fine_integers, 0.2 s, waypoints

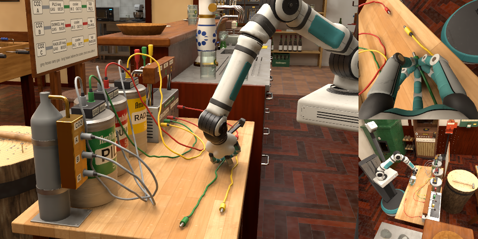R 385 269 27, 18 -71 -68, -16 66 -73, 11, tips 0 -13 143, 12 -4 144, 10 10 143, -9 10 144, -12 -4 143. Base. Camera -279 1492 547, 56 -79 -27, -82 -58 0
38468,26882,2746,-3371,27730,-12001,1090,0,-1281,14321,1168,-413,14361,968,987,14307,-927,1011,14352,-1154,-399,14322,0,0,0

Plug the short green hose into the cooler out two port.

38419,26893,4907,-3365,27724,-12011,0,0,-650,13949,-232,170,13444,22,-45,13447,169,-89,13427,204,117,13392,-6,10,3
